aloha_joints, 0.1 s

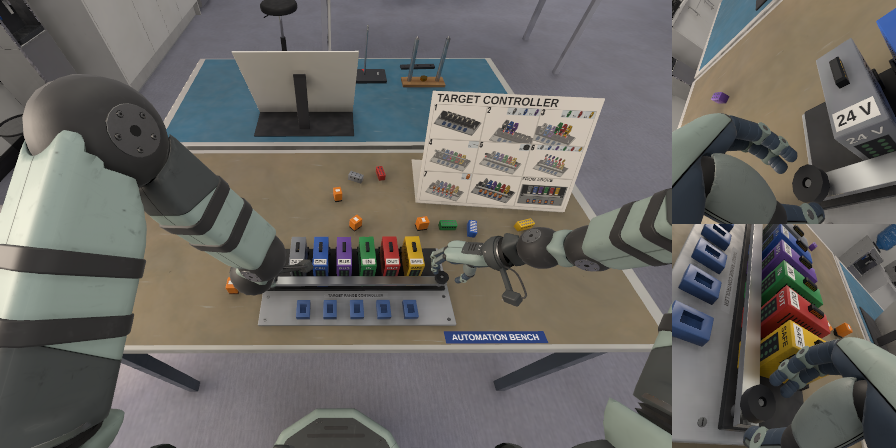R joints 127 32 -10 109 -31 -11 -83, 447 -252 890, 1 6 -100, 53 84 5, 36, tips 13 15 105, 20 63 105, 5 64 105, -8 34 55. L joints 124 -3 26 124 44 24 49, 446 148 890, -1 -7 -100, -89 -45 4, 37, tips 13 -14 104, 19 -64 105, 5 -64 105, -8 -34 55. Torso joints 767. Base. Head 0 53. Camera 129 -3 1493, 61 0 -80, 0 -100 0
[2.164, -0.045, 0.461, 2.167, 0.761, 0.427, 0.862, 0.46, 0.013, -0.014, 0.104, 0.019, -0.064, 0.105, 0.005, -0.064, 0.105, -0.008, -0.034, 0.055, 2.211, 0.555, -0.176, 1.909, -0.536, -0.189, -1.450, 0.45, 0.013, 0.015, 0.105, 0.020, 0.063, 0.105, 0.005, 0.064, 0.105, -0.008, 0.034, 0.055, 0.767, 0.000, 0.000, 0.000, -0.002, 0.918]

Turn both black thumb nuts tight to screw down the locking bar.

[2.121, -0.131, 0.544, 2.012, 0.950, 0.064, 1.281, 0.46, 0.013, -0.014, 0.104, 0.019, -0.064, 0.105, 0.005, -0.064, 0.105, -0.008, -0.034, 0.055, 2.116, 0.493, -0.165, 1.695, -0.646, -0.551, -1.675, 0.45, 0.013, 0.015, 0.105, 0.020, 0.064, 0.105, 0.005, 0.064, 0.105, -0.008, 0.034, 0.055, 0.767, 0.000, 0.000, 0.000, -0.002, 0.917]
